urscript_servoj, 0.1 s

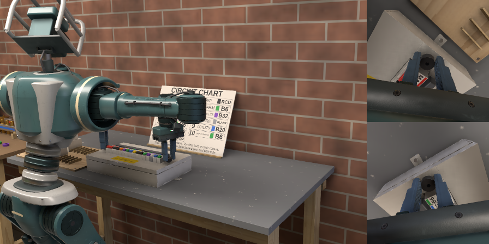R joints 94 80 -101 136 -95 84 -17, 307 -293 82, 0 0 -100, -96 29 0, 23. L joints 99 25 -105 126 -90 76 38, 304 50 80, 0 0 -100, 88 47 0, 25. Torso joints 414. Base. Camera -883 -1242 569, 78 58 -23, 59 -81 -3
servoj([1.6350, 1.3882, -1.7652, 2.3670, -1.6529, 1.4711, -0.2950]) # right
rq_move(201) # right
servoj([1.7226, 0.4298, -1.8318, 2.1969, -1.5701, 1.3280, 0.6635]) # left
rq_move(197) # left
set_torso([0.414])
set_base([0.000, 0.000, 0.0000])

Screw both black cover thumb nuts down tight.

servoj([1.6110, 1.3905, -1.7404, 2.3744, -1.6560, 1.4744, 0.1120]) # right
rq_move(178) # right
servoj([1.7144, 0.4355, -1.8247, 2.1923, -1.5723, 1.3375, 0.1839]) # left
rq_move(214) # left
set_base([0.000, 0.000, -0.0001])
